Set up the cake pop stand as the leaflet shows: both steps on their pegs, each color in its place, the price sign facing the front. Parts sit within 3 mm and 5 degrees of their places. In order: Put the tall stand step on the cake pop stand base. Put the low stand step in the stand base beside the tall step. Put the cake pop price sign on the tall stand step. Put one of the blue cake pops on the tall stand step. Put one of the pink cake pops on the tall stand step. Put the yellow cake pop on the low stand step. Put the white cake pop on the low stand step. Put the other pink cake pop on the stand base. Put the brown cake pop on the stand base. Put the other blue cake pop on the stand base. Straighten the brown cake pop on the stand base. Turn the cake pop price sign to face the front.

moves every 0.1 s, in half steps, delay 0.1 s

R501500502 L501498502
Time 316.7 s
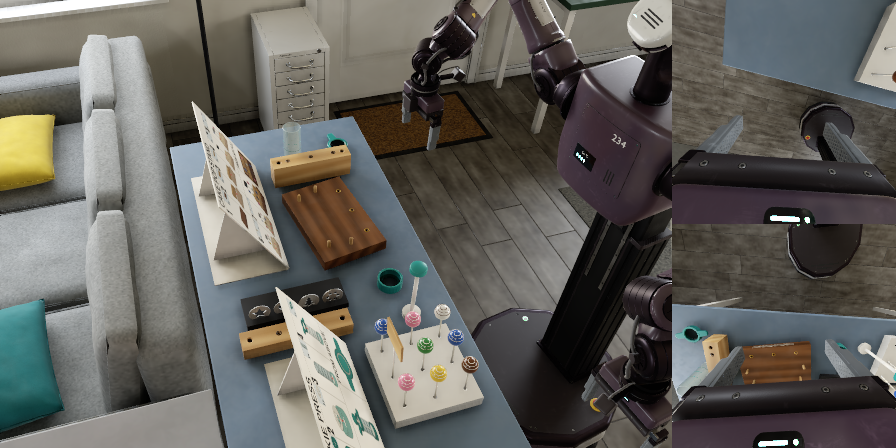C547 R552751558500600500544500410110e602666614 L616756367500600500456500590110e678672410

R501494502 L501494502
R503482503e496482495 L503482503e494484500
R503466503e497464497 L503466503e494466500
R503454503e496456495 L503452503e493458501
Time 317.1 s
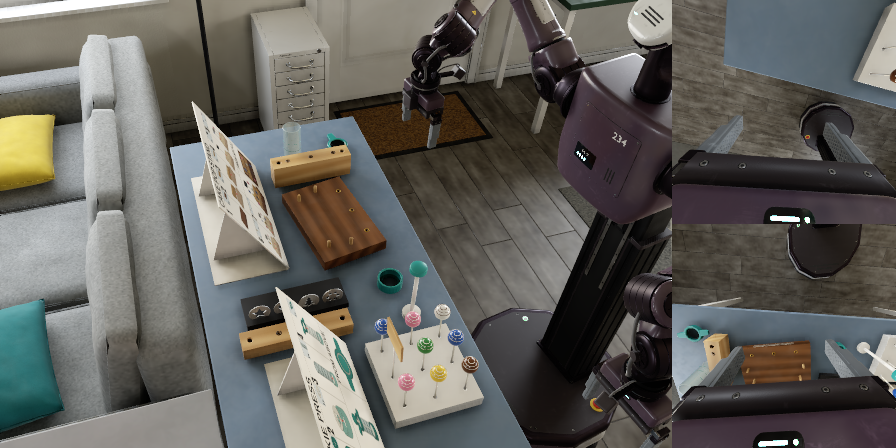C547 R552748558500600500544500410110e602664614 L616753367500600500456500590110e678671411

R503448503e499456493 L503448503e491458502
R501452502e499456493 L501450502e491458502
R501458502e496458495 L501456502e493460501
R501460502e495460497 L501460502e494462500
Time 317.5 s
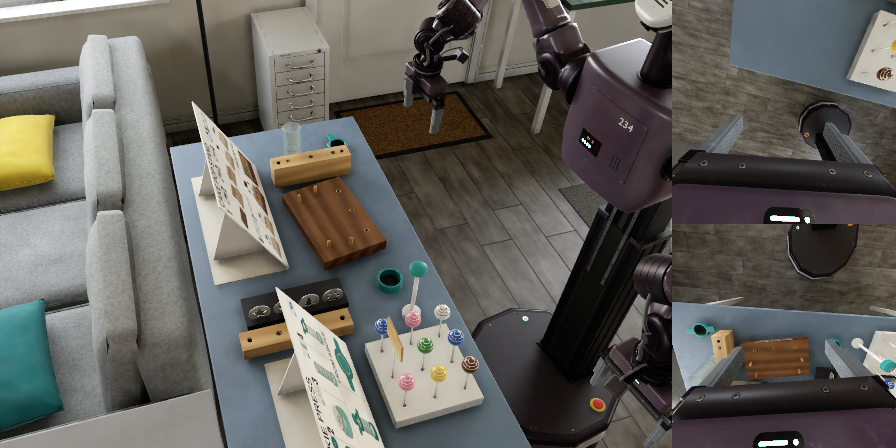C547 R552737558500600500544500410110e603654613 L616742367500600500456500590110e678661411

R501462502e496460495 L503462503e494462500
R503464503e496460495 L504464502e494462500
R504472502e492462497 L504470502e495466497
R503486500e492478497 L501484502e493482495
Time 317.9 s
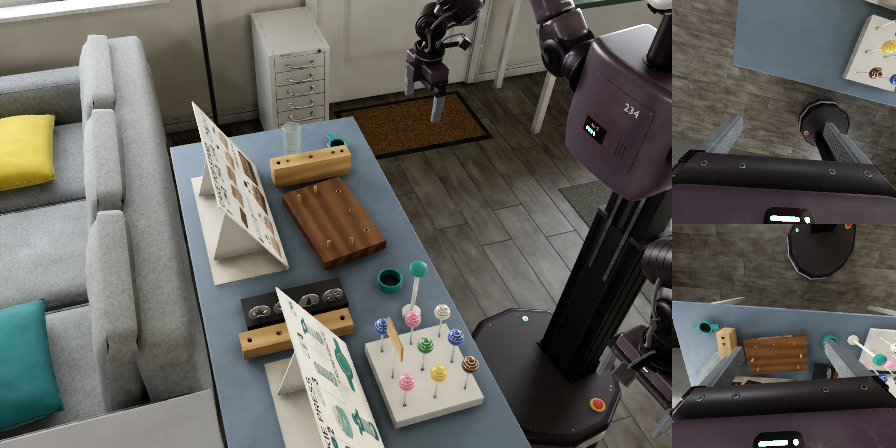C547 R552729558500600500544500410110e603646613 L616734367500600500456500590110e678652411

hold
L501500502
hold
hold
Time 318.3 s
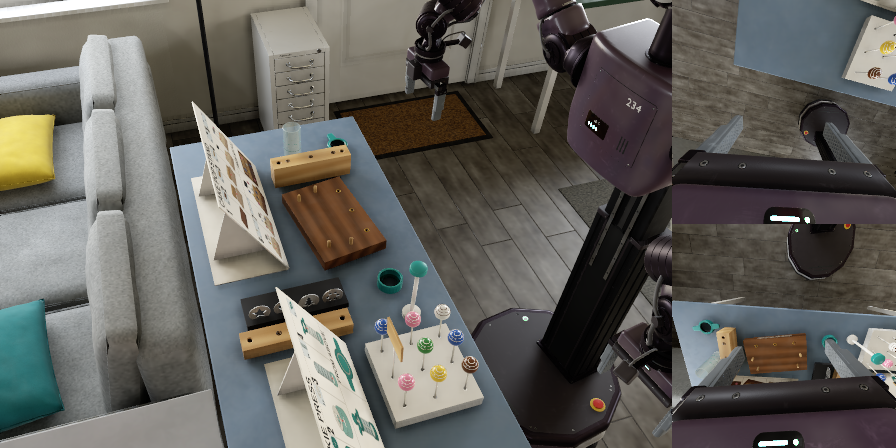C547 R552729558500600500544500410110e602643613 L616734367500600500456500590110e678650410

hold
B503499498
R503498503 B509497494
B516494490
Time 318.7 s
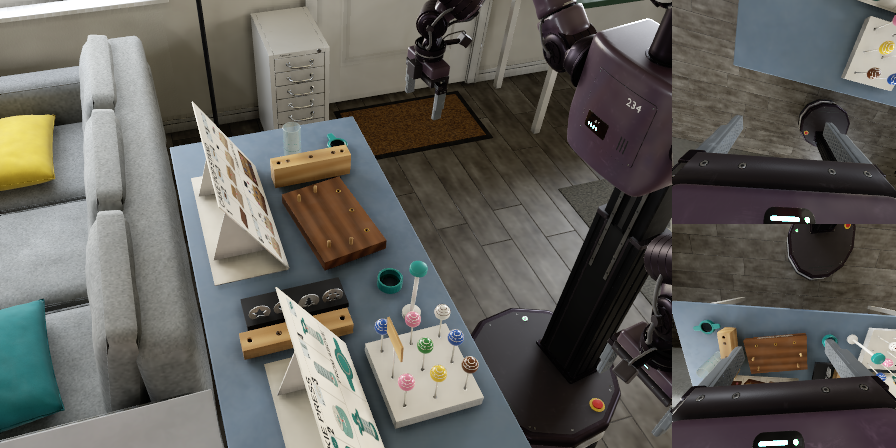C547 R552728558500600500543500410110e602643614 L615733367500600500457500590110e677650410

B522491486
B528488482
B534486478
B538484475
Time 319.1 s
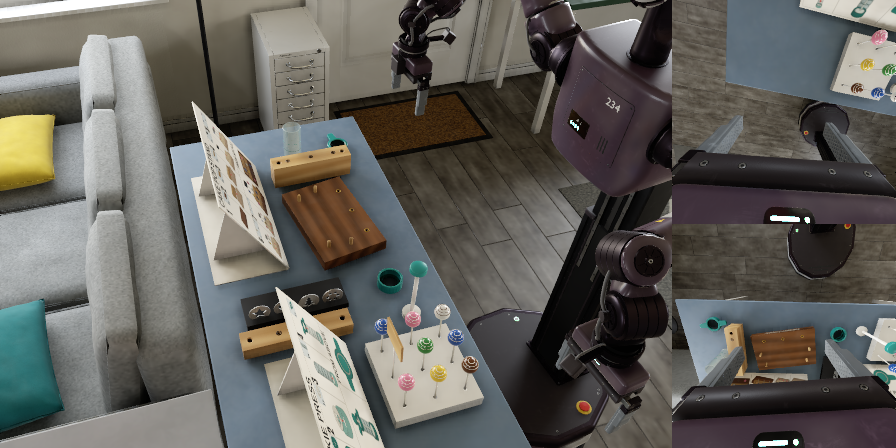C547 R541728563500600500539500408110e595643615 L595734369500600500461500592110e662650410

B542482472
B545481470
B547480469
B548480468
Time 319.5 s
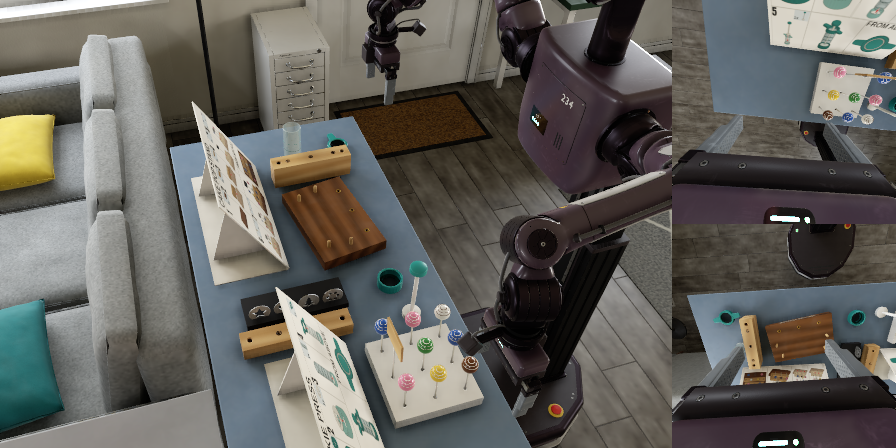C547 R524728575500600500531500405110e583643622 L561733376500600500469500595110e632650411

R501500504 B549479468
B548480468
B546480470
B544481471
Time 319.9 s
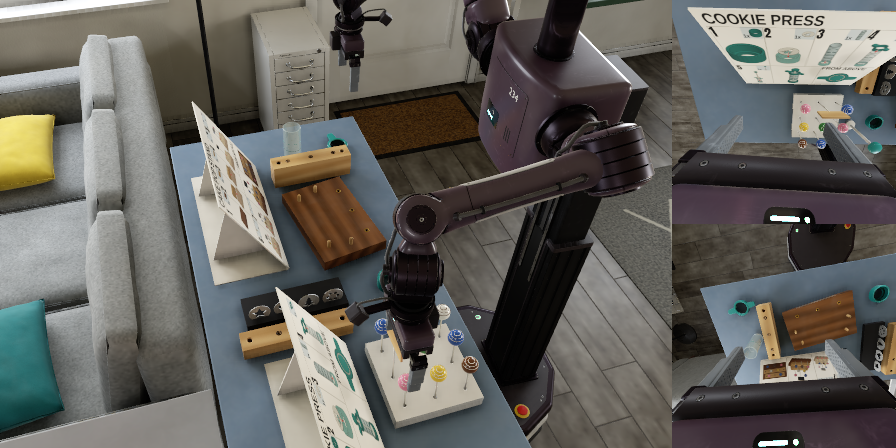C547 R506729589500600500521500402110e570643630 L523734388501600500479500598110e598650415

B541483473
B537485476
B532487479
B526489482
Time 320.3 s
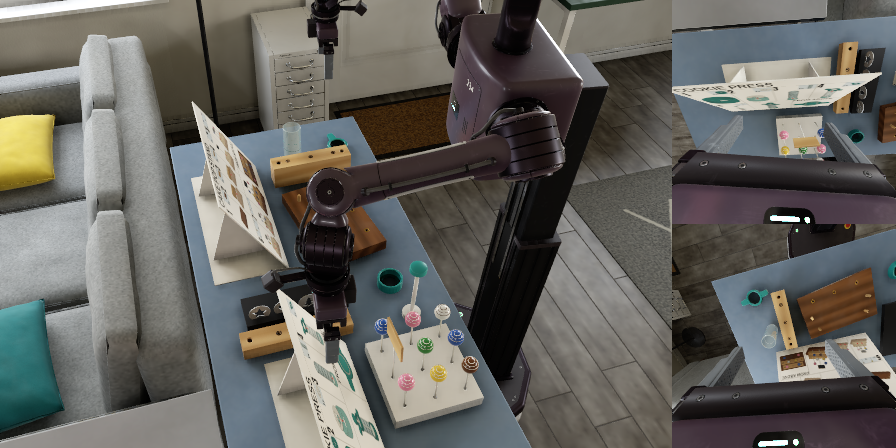C547 R492729602500600500513500401110e559643638 L493733400501600500487500599110e569650421

B520492486
B514495491
B508497496
hold
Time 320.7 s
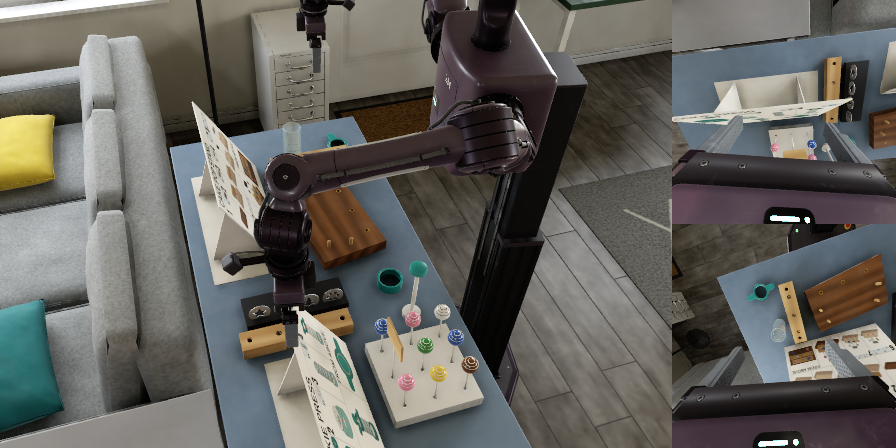C547 R486729608500600500509500400110e554643642 L480733407501600500491500600110e554650425

hold
hold
hold
hold
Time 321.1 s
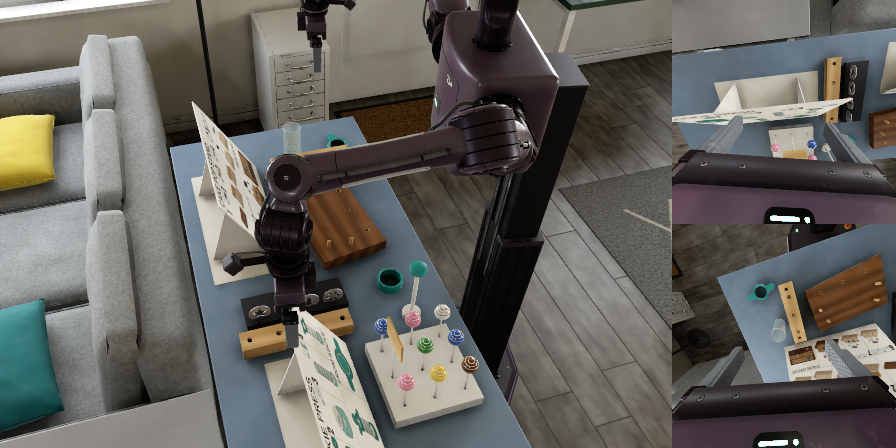C547 R487728608500600500509500400110e554643642 L480733406500600500490500600110e553650425

hold
hold
hold
hold
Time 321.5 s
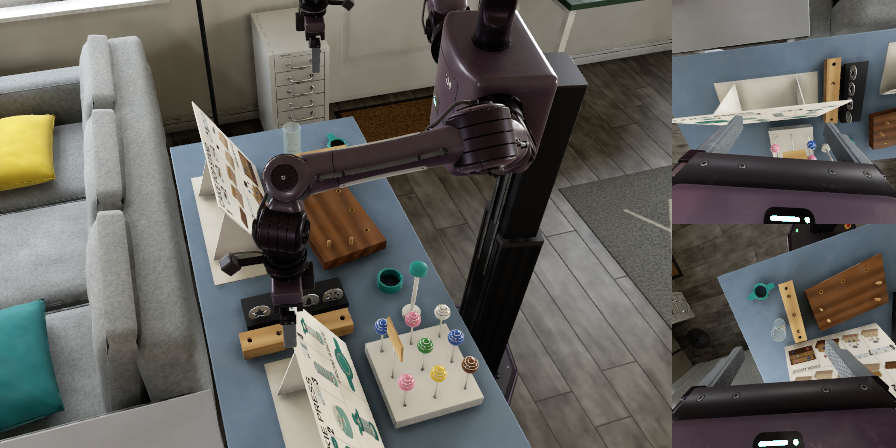C547 R486728608500600500509500400110e553643642 L479733406500600500491500600110e553650425

hold
hold
R500500506
R501500513498504501500
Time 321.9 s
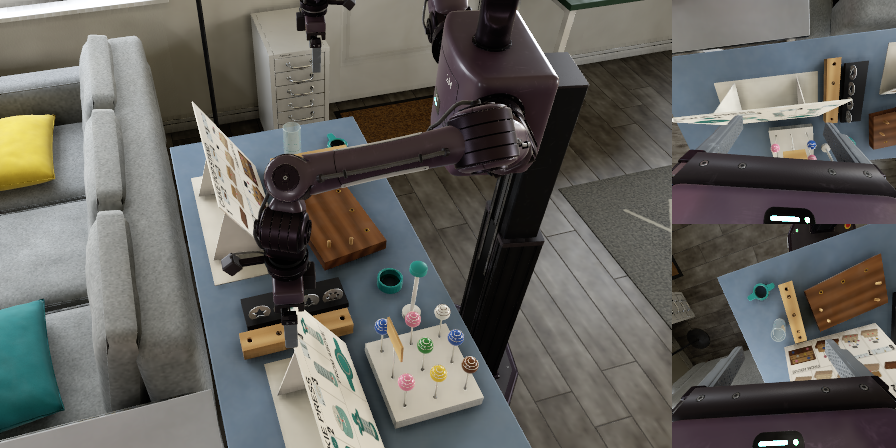C547 R486728608500600500509500400110e553643642 L480733406500600500490500600110e553650425

R503502521498506504500
R504504529498508504500
R503506534495510504500e515508511
R503508540494512505500e520512514
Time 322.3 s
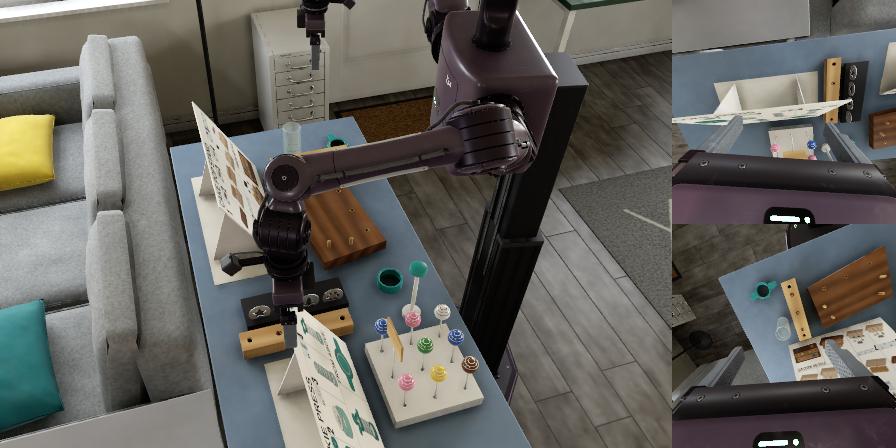C547 R486729613498600499504499400110e555645645 L480733406500600500491500600110e553650425

R504512544495514507500e521520521
R507516547495516507500e521526524
R508522549494516505500e524530527
R511530546491516505500e524536527
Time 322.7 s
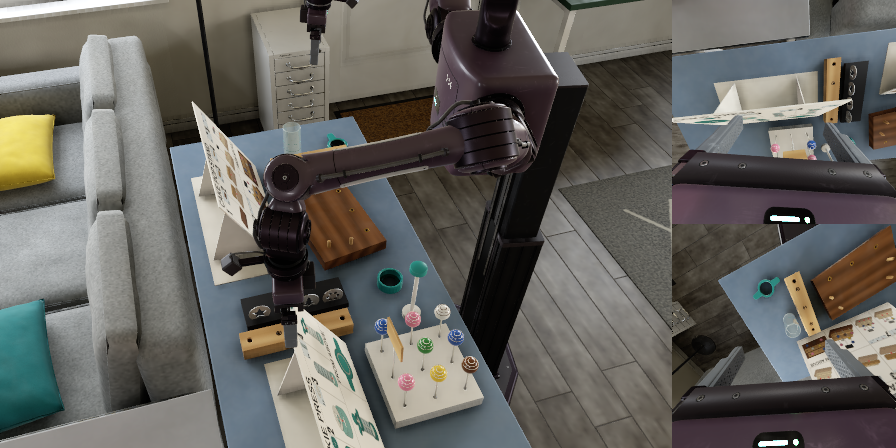C547 R487733622493600494493494400110e562650650 L480733406500600500491500600110e553650425

R513538542491516505500e524540527
R515544535490514504500e519546528
R515550527489512502500e514552528
R514558517490512501500e511558528
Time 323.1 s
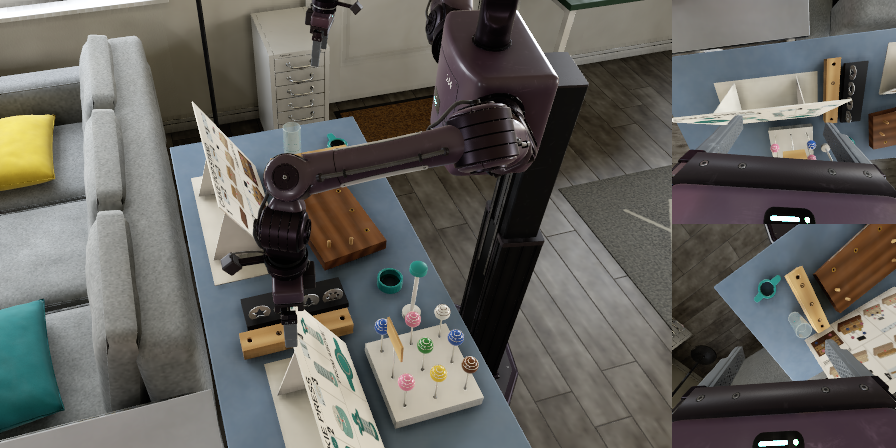C547 R489742631489599487482486403110e568659656 L480733406500600500491500600110e553650425

R514564507490510501500e504564526
R513568494489506499500e500566524
R511570482489502499500e492568521
R511572470490498498500e485572519
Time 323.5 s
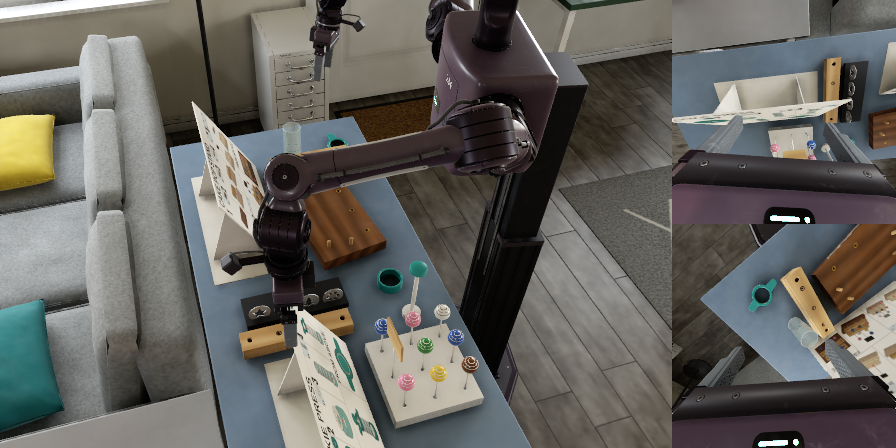C547 R491756631488597479476477406110e571672662 L480733406500600500491500600110e553650425

R510570460492494497500e475570514
R508568451495492497500e468566509
R505564445496490495500e461560507
R505560442497486497500e454552503
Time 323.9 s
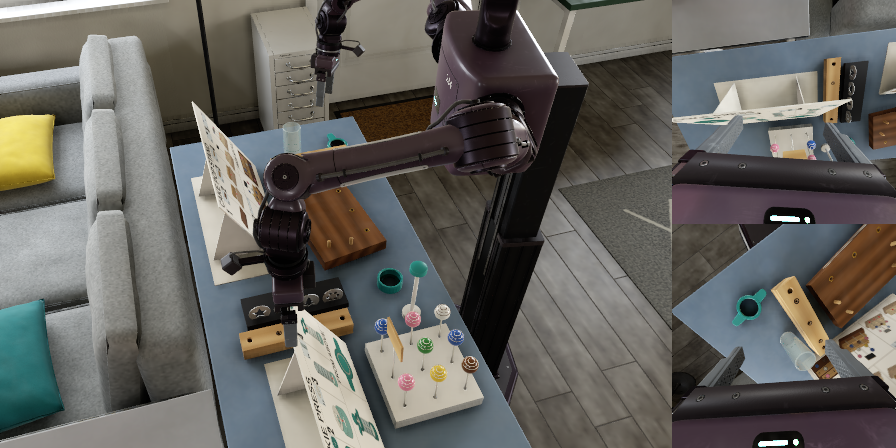C547 R492772622492596473480472406110e567686665 L480733407500600500491500600110e553650425

R505554442500484497500e452548497
R507548444502482499500e449542494
R508544448504480499500e448538492
R506538455508478501500e445530489
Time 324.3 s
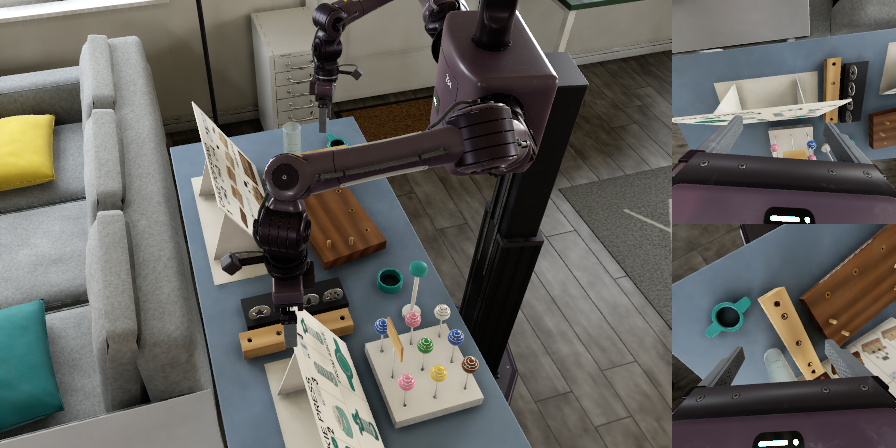C547 R493784609498596473492473404110e557697665 L480733406500600500490500600110e553650425

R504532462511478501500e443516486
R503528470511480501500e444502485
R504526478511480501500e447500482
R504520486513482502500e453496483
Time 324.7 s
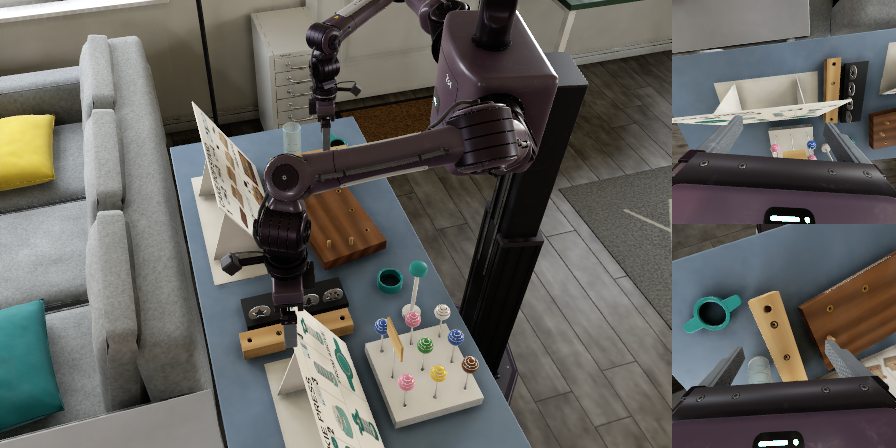C547 R493792601502598481508481402110e546700662 L480733406500600500491500600110e553650425

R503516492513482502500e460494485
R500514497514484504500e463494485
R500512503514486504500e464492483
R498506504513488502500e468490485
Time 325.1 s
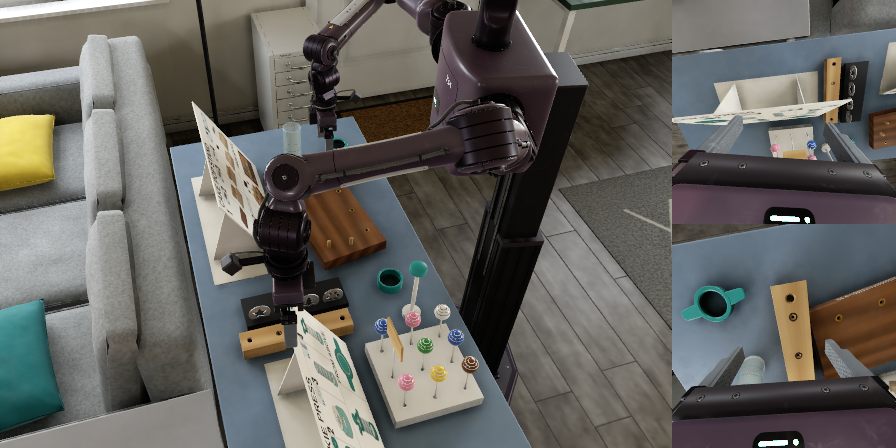C547 R493796600502600491521491403110e538699659 L480733406500600500491500600110e553650425

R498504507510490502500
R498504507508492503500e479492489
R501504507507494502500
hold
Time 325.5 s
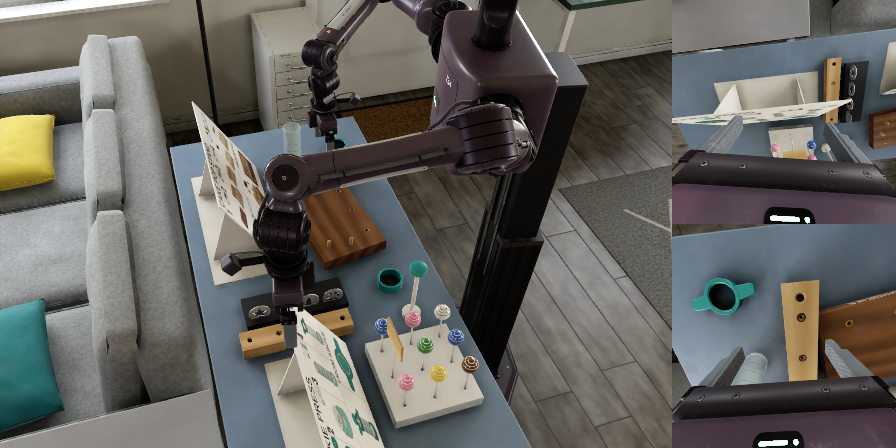C547 R492797601500600499528499404110e533697656 L480733406500600500491500600110e553650425

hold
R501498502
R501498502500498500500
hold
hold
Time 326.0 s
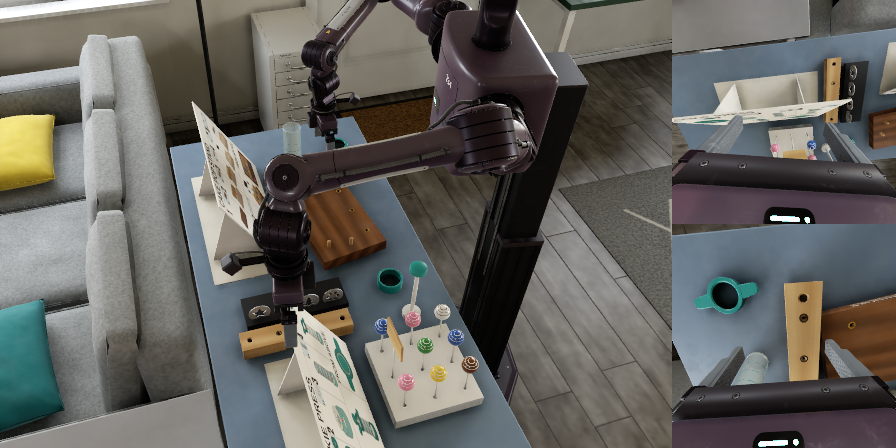C547 R492797602500600500530500405110e532697656 L480733406500600500491500600110e553650425

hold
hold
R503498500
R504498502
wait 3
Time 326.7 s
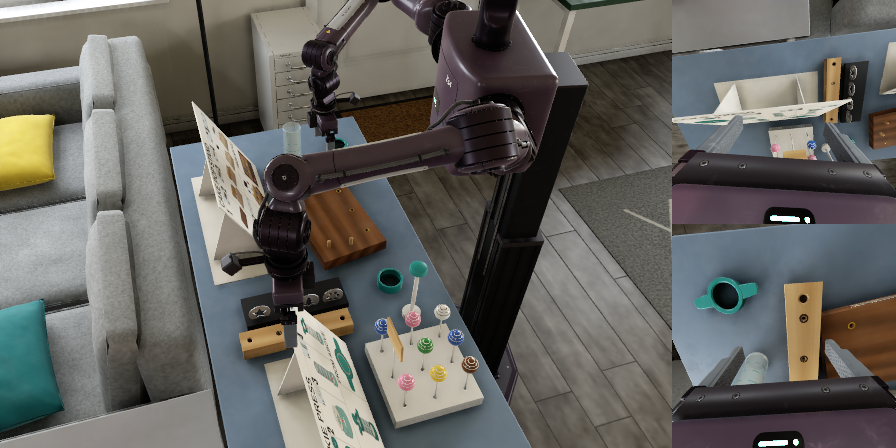C547 R493797602500600500530500405110e532697656 L480733406500600500491500600110e553650425

R502488499501502502462
R499474496
R495454494500500500500
R491434492e493476495 Le494502502
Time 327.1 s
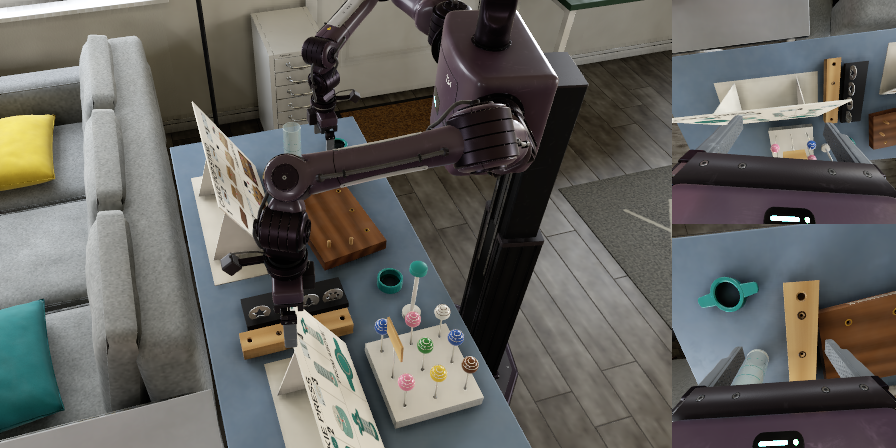C547 R492793601500600500529500404106e533696656 L480733406500600500491500600110e553650425

R487418488e489468494
R481414482e482458489
R471424473500502500500e466452474
R460444466e454462463
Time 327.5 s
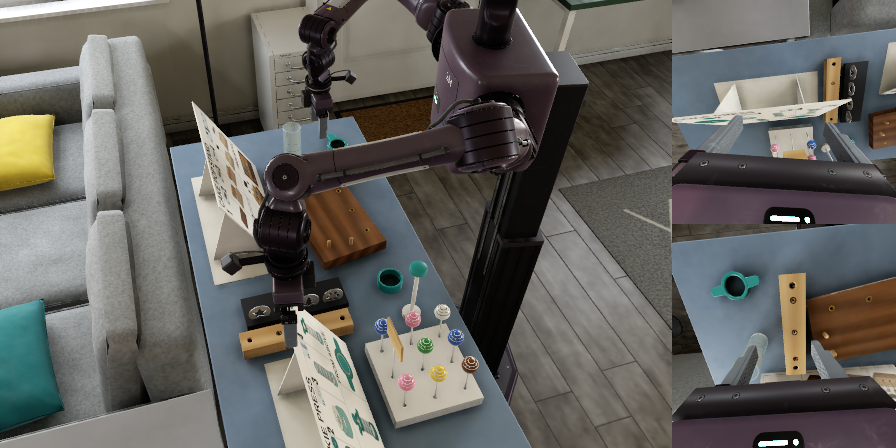C547 R488776598499600500529500404072e531689655 L480733406500600500491500600110e553649425

R454488463
R458534465
R473570478500502500500
R491586492
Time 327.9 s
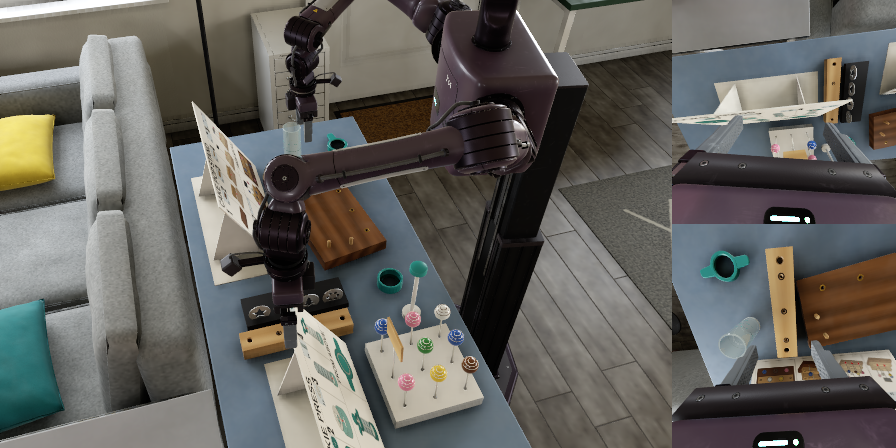C547 R478776590500600500528500404072e521685647 L480733406500600500491500600110e553650425

R500586500
R503574503e483524486
R503552503
R501532502
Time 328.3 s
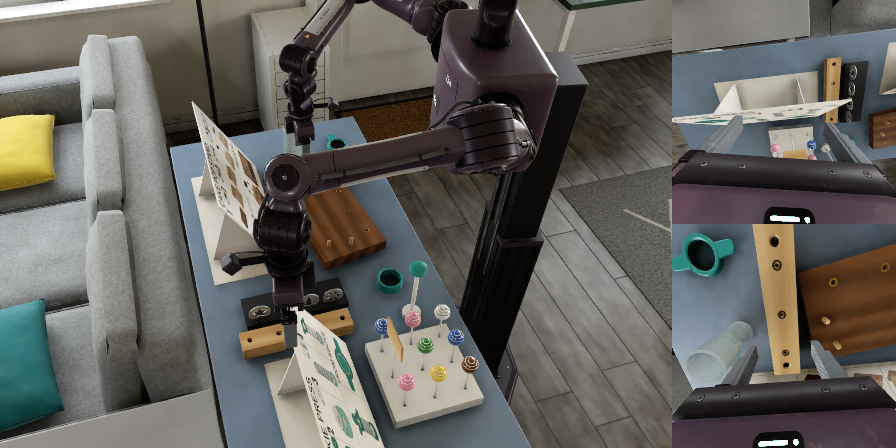C547 R477794589500600500528500404072e516691644 L480733406500600500491500600110e553649425

R503516500
hold
hold
R503498503
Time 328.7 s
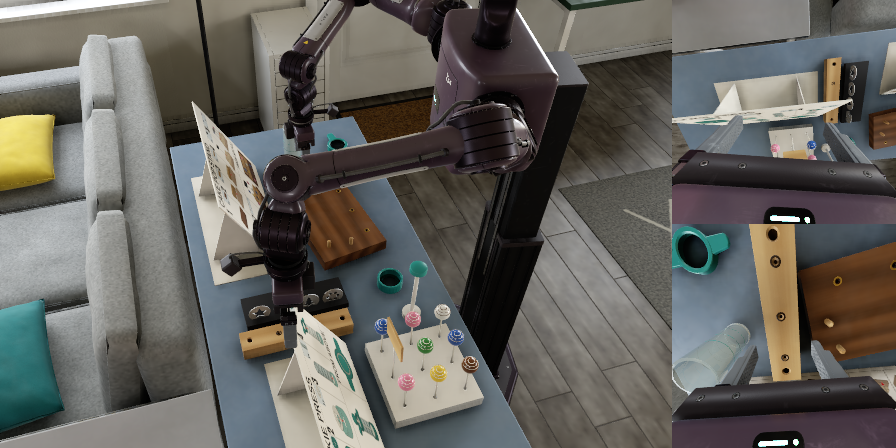C547 R477797589500600500528500404072e515693643 L480733406500600500491500600110e553649425

hold
hold
R501508502
R501520502
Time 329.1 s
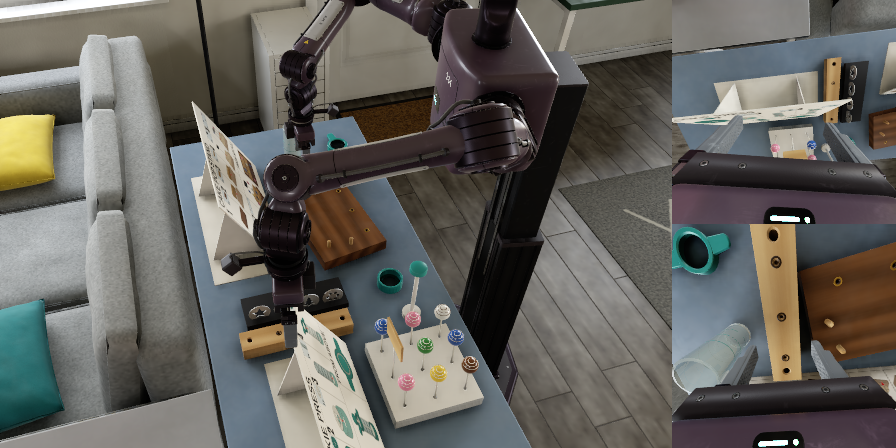C547 R477797589500600500528500404072e516693643 L480733406500600500491500600110e553649425

R504536502
R504546502500500500500
R503552503
R501550502
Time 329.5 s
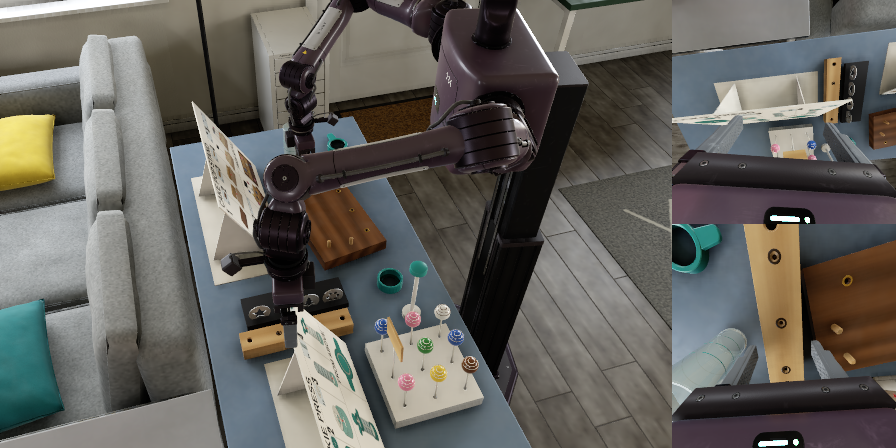C547 R478806589500600500528500404072e514697641 L480733406500600500491500600110e553649425

R503538500
R503524500
R503512503
hold
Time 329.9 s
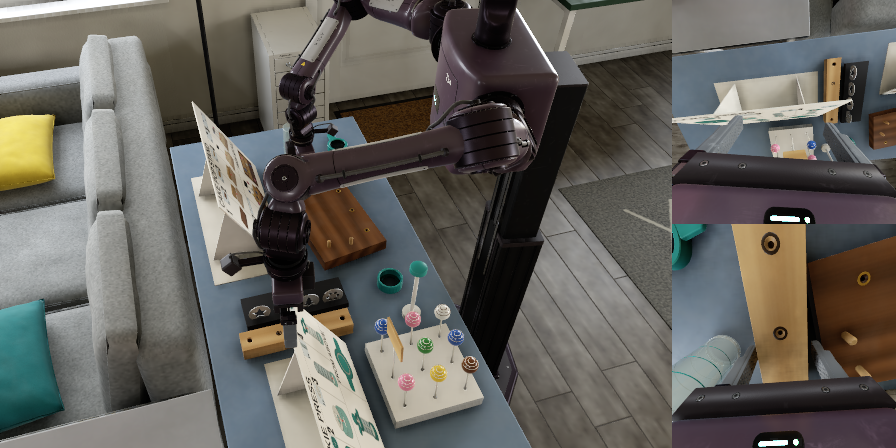C547 R477814589500600500528500404072e513701639 L480733406500600500491500600110e553649425

hold
R503498500500500500467
hold
hold
hold
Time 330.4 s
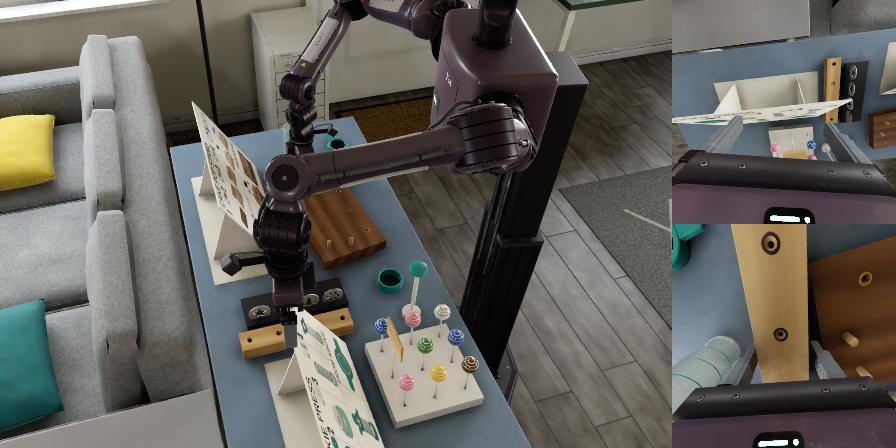C547 R478814589500600500527500404062e513701639 L480733406500600500491500600110e553649425

hold
hold
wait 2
R501486502
R501472502500498500500e498480501
